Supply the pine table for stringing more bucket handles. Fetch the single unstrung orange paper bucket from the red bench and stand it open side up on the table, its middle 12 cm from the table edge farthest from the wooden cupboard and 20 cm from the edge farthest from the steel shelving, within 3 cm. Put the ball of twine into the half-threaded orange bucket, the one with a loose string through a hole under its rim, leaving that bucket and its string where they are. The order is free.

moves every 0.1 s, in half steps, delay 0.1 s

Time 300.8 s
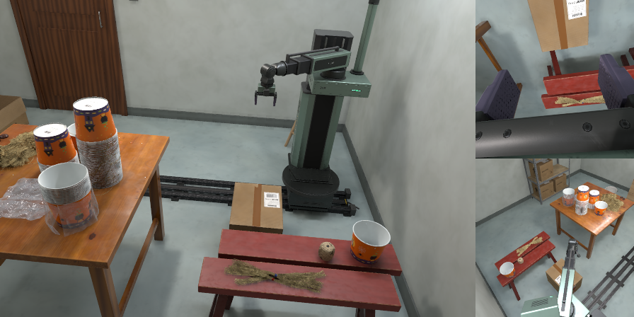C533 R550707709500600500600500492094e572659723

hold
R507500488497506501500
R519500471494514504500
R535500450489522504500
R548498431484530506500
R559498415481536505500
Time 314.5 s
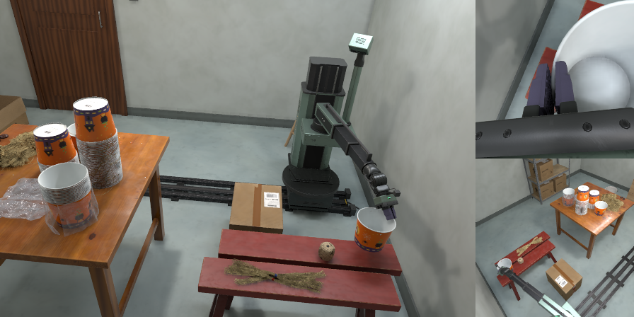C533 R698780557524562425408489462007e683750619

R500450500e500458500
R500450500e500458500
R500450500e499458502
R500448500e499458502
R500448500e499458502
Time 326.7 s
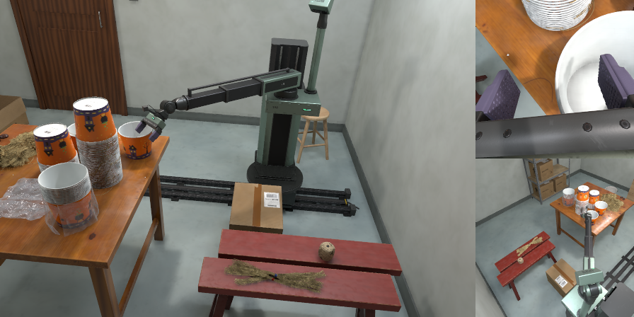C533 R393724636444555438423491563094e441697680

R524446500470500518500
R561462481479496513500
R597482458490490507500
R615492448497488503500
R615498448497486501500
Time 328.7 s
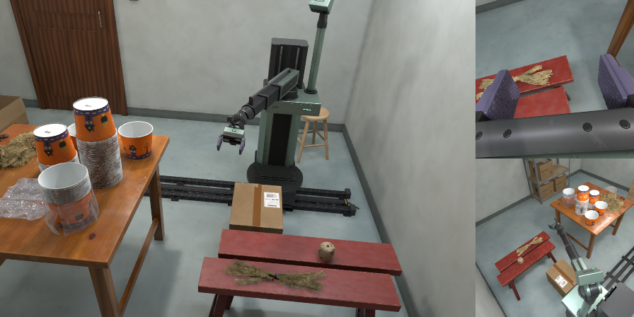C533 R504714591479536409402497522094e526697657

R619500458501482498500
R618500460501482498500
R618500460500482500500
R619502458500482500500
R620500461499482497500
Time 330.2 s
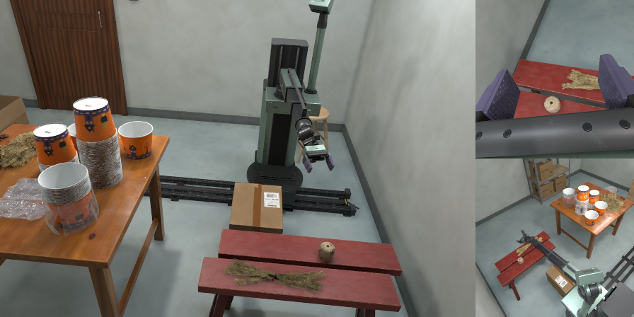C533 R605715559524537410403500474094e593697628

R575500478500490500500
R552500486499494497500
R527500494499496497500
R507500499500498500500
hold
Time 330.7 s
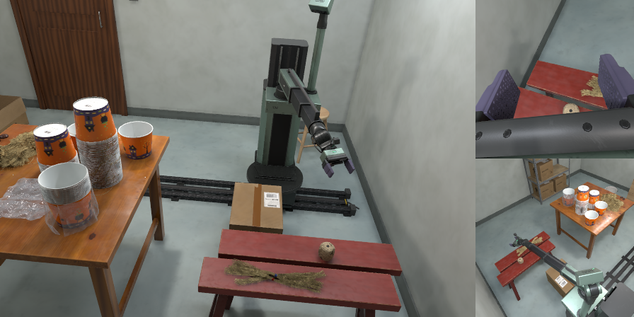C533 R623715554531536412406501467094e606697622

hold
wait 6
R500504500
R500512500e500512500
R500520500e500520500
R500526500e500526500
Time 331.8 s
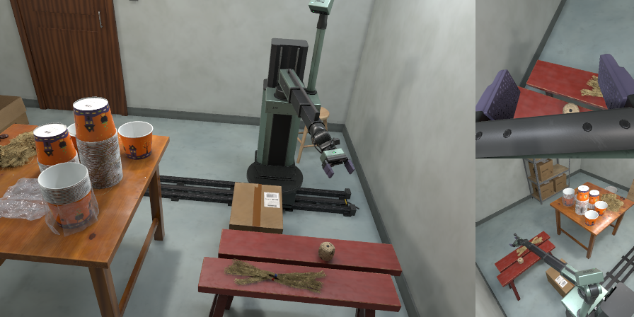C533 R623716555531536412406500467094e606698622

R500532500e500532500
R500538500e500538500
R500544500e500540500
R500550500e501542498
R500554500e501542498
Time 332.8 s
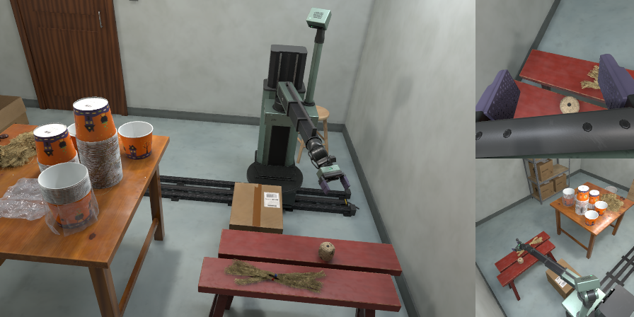C533 R623738555531538413406500467094e606720622

R500550500e500542500
R500550500e500542500
R500550500e500542500
R500550500e500542500
R500550500e500542500
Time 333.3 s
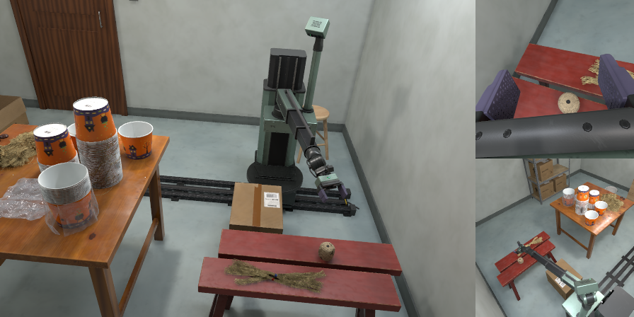C533 R623750555531538413406500467094e606733622

R500550500e500542500
R500548500e500542500
R500548500e500542500
R500550500e500542500
R500550500e500542500
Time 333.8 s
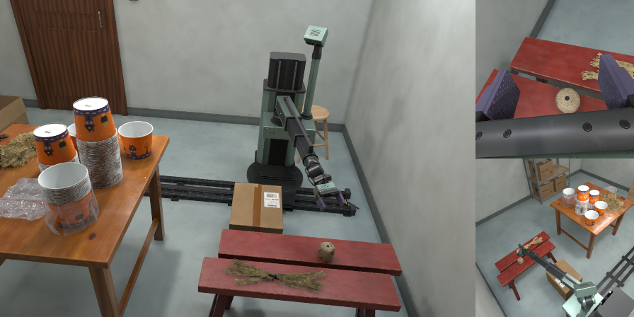C533 R623763555531538413406500467094e606745622

R500550500e500542500
R500550500e500542500
R500550500e500542500
R500550500e500542500
R500550500e500542500
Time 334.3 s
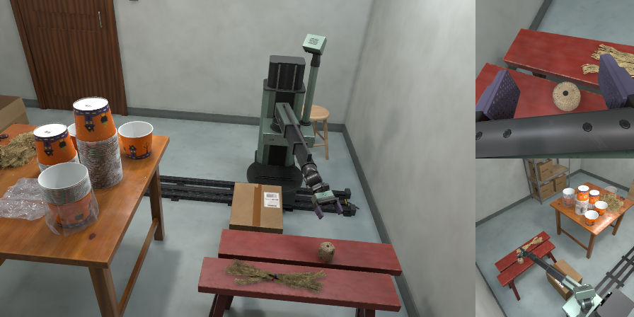C533 R623776555531538413406500467094e606758622

R500548500e500542500
R500548500e500542500
R500550500e500542500
R500550500e500542500
R500550500e500542500
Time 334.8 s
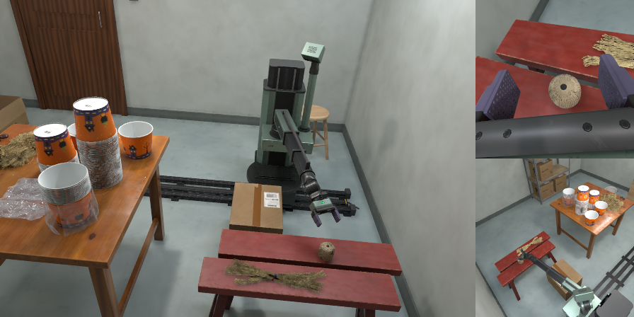C533 R623788555531538413406500467094e606770622

R500548500e500542500
R500548500e500542500
R500550500e500542500
R500548500e500542500
R500546500e500542500
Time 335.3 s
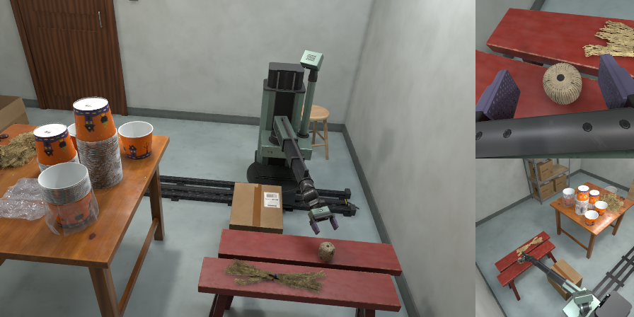C533 R623801555531538413406500467094e606783622

R500544500e499542502
R500538500e499542502
R500532500e499534502
R500522500e500524500
R500514500e500514500
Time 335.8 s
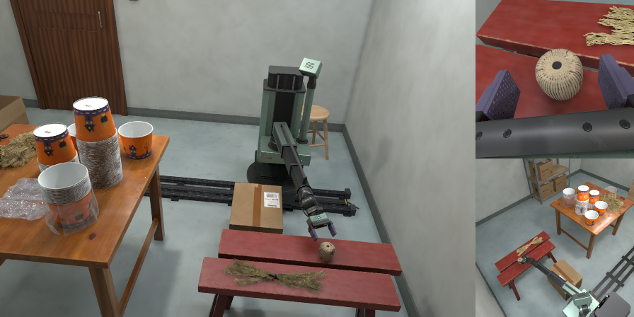C533 R623812555531537412406500467094e606794622

R500508500e500508500
hold
hold
R506512492507498503500
R511526481515496505500
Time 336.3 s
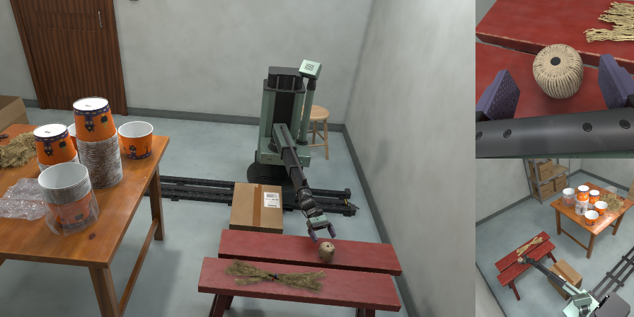C533 R623814554531536412406500467094e606796622

R514536473521496507500
R513542471526496509500
R508542471526498509500
R505538474524500510500
R504530482520502509500
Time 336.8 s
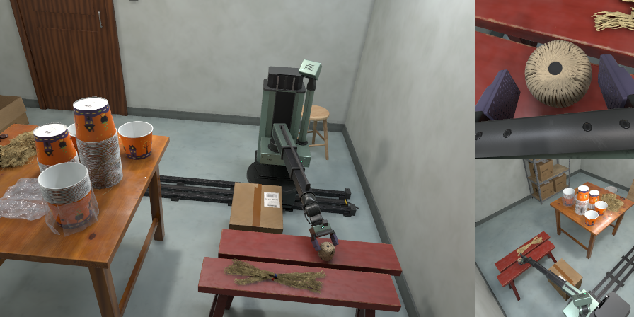C533 R626824548531556423407501464094e609796610

R501522487515502506500
hold
R499504497502500501500
hold
R500500500
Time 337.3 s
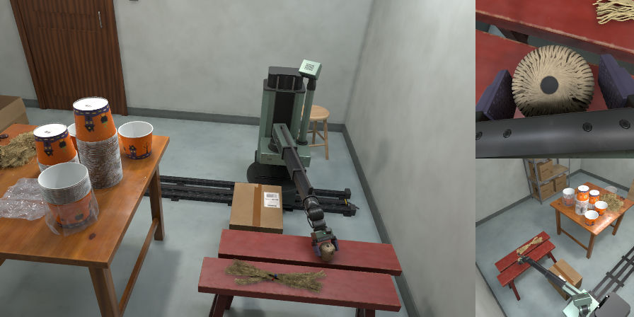C533 R627828544527565429407500464094e611796604

hold
hold
R502500501
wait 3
R501502498500500500460
R500502500500500500460
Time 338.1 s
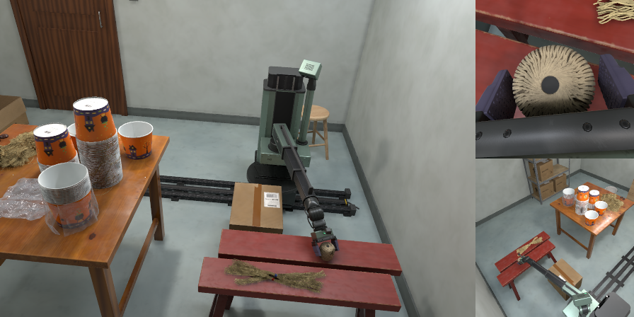C533 R627828544527565429407500464094e611796604

R500500500500500500460
hold
hold
R500500500500500500460
R500500500500500500490
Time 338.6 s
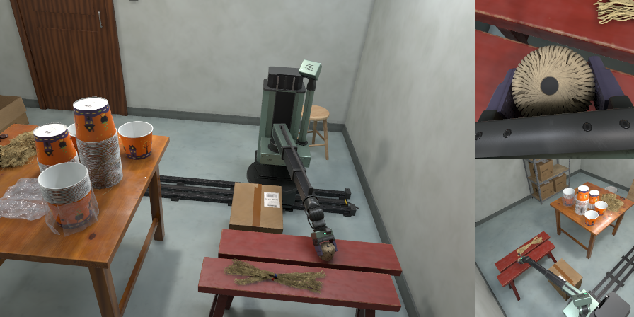C533 R627828544527565429407500464072e611797604

R500500500500500500490
R500500500500500500490
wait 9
R500496500
R500484500e500482500
R500466500e500468500
R499452502e499458502
R499444502e498456505
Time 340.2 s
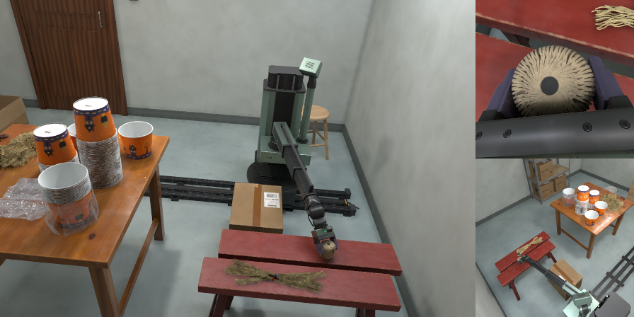C533 R627823544527565429407500464071e611793604

R500446500502500501500e498458504
R500450500e500458500
R500456500e501458498
R500468500e502464496
hold
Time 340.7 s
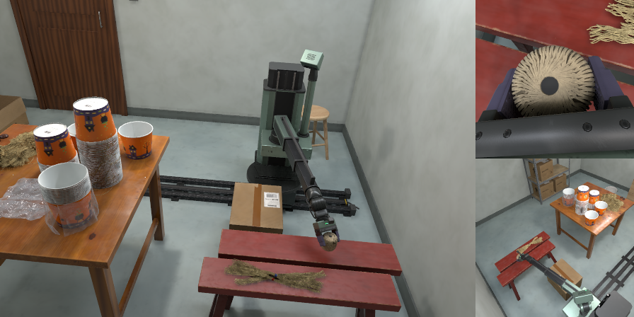C533 R627811544527565429407500464071e611780604

hold
hold
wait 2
R500498500
R500492500e500494500
R500484500e500486500
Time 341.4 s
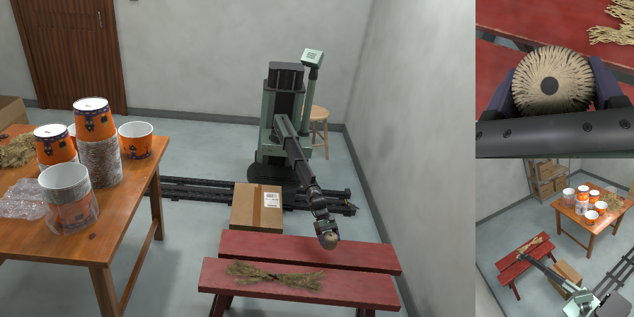C533 R627810544527565429407500464071e611778604

R500478500e500478500
R500474500e500474500
R500466500e500468500
R500460500e500462500
R500454500e499458502
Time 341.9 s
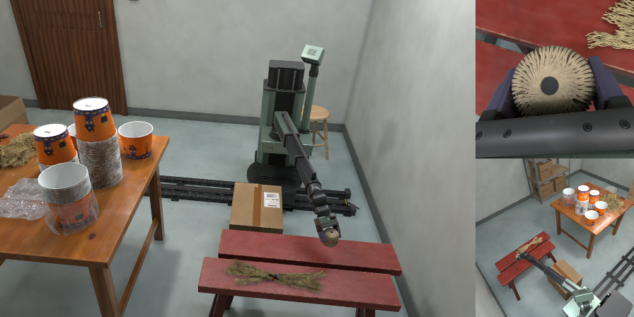C533 R627805544527566429407500464071e611772604

R500450500e498458504
R499444502e498458505
R499444502e498458505
R500446500e499458502
R500450500e500458500
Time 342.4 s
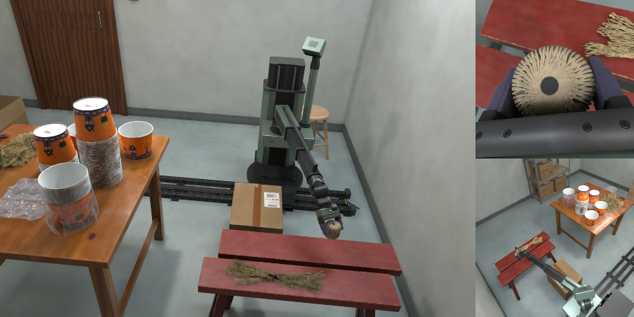C533 R627791545527564428407500465071e611759605

R500450500e500458500
R500450500e500458500
R500450500e500458500
R500450500e500458500
R500450500e500458500
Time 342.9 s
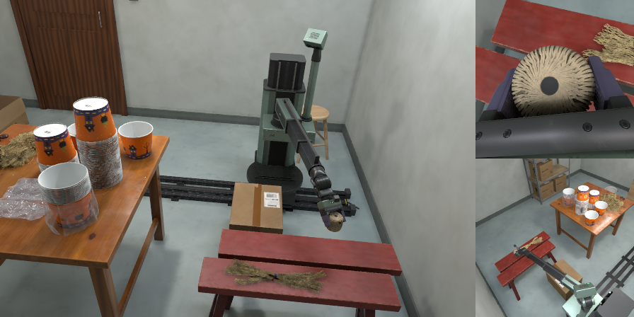C533 R627779544527564428407500464071e611747604

R500450500e500458500
R500450500e499458502
R500448500e499458502
R500448500e499458502
R500448500e499458502
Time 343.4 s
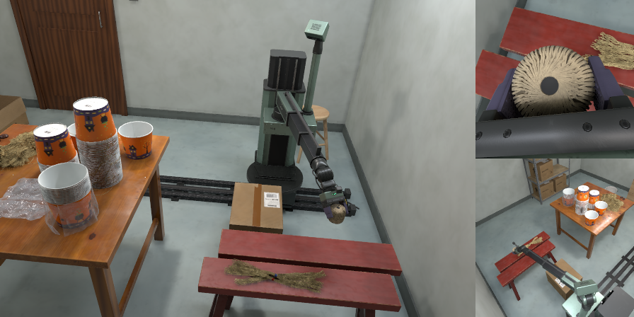C533 R627766544527564428407500464071e611734604

R500450500e500458500
R500450500e500458500
R500448500e499458502
R500448500e499458502
R500448500e499458502
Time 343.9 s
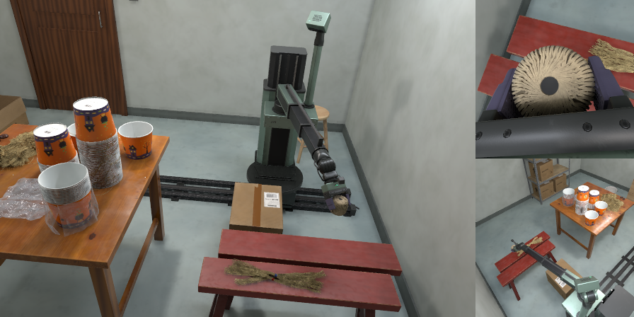C533 R627753544527564428407500464071e611722604

R500448500e499458502
R500450500e499458502
R500450500e500458500
R500448500e499458502
R499450502e499458502
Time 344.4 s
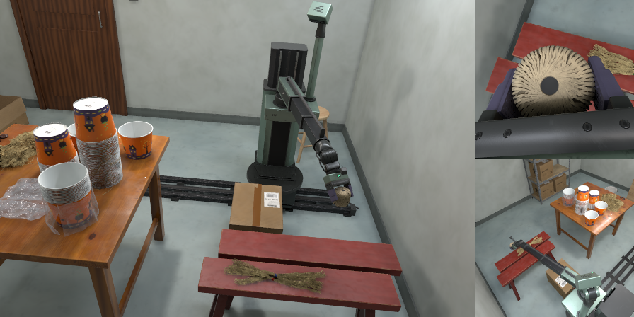C533 R627742544527564428407500464071e611709604

R499450502e499458502
R500450500e500458500
R500448500e500458500
R500448500e499458502
R500450500e500458500
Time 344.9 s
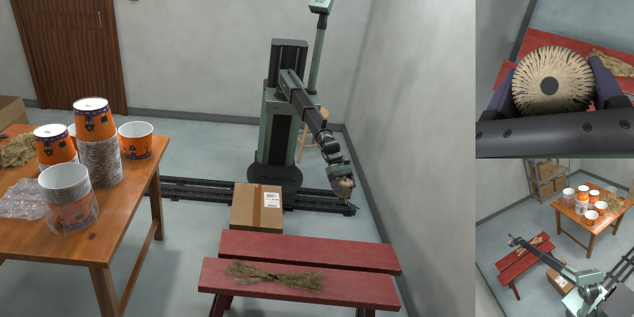C533 R627729544527564428407500464071e611697604

R500450500e500458500
R500450500e500458500
R500454500e500458500
R500460500e502458496
R502468501e501466498
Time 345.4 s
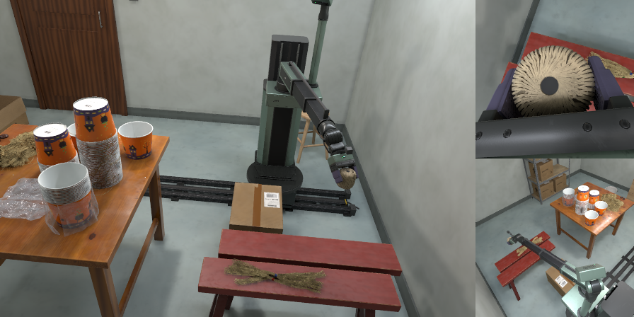C533 R627716544527565429407500464071e611684604

R502478501e500478500
R500486500e500488500
hold
hold
R500500500
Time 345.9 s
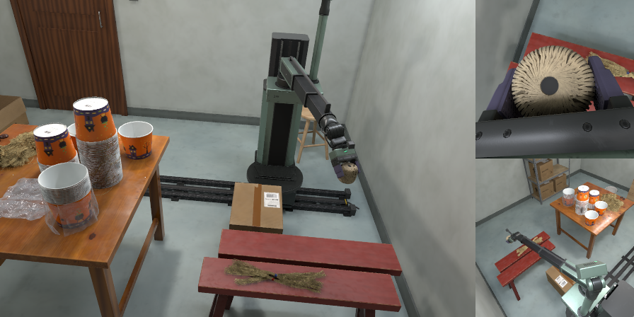C533 R627710544527566429407500464071e611678604

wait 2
B500499500
B500494500
B500485500
B500476500
B500468500
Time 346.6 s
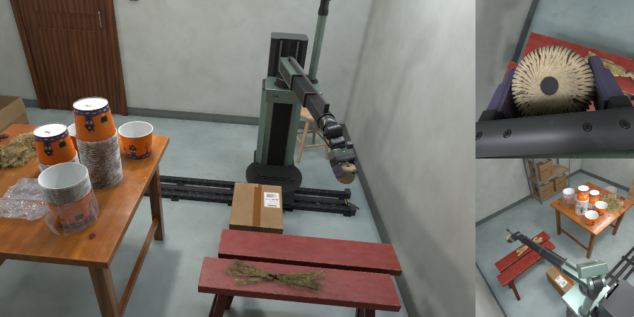C533 R625710545527566429407500465071e608678604

B500460500
B499454500
B499448500
B500443500
B500438500
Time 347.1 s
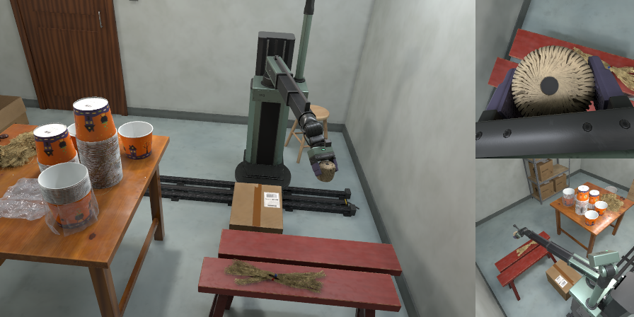C533 R601710547527565429407500464071e585678606

B500435500
B499433500
B499432500
B500432500
B499433500
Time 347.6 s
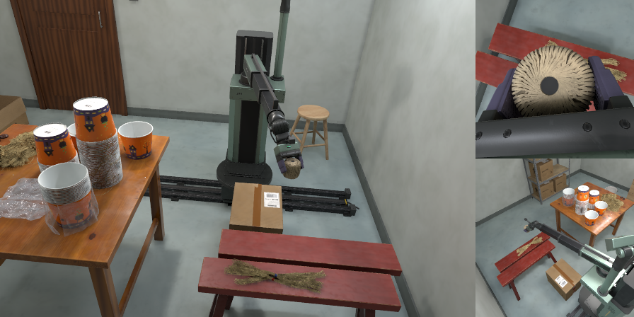C533 R568710550527565429407500464071e549678609

B499435500
B500438500
B500442500
B499447500
B499452500
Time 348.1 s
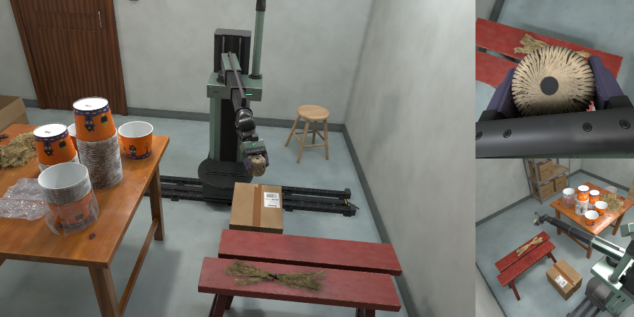C533 R529710553527565429407500464071e513678612

B500458499
B500466499
B500474500
B500482501
B500490500
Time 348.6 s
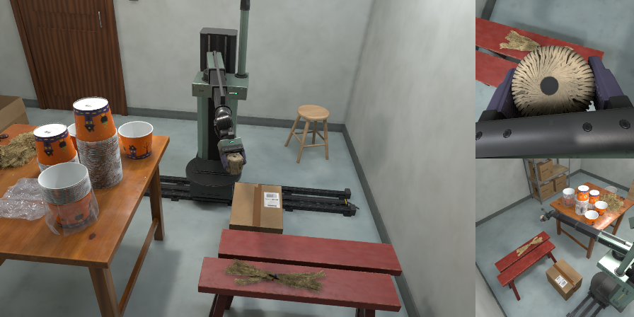C533 R508710555527565429406500465071e491678614

hold
hold
hold
hold
hold
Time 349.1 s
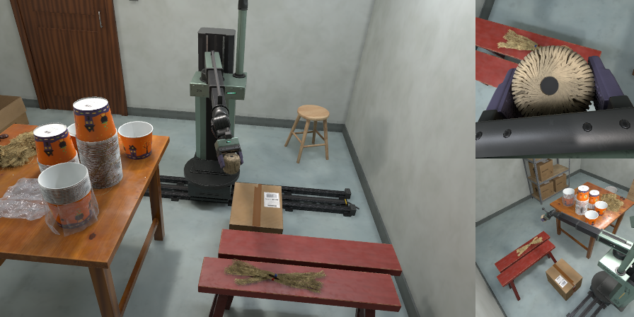C533 R505710555527565429406500465071e489678614

R485500515
R467500531500502500500
R446498548500504500500
R431500562500506500500
R418500573500506500500
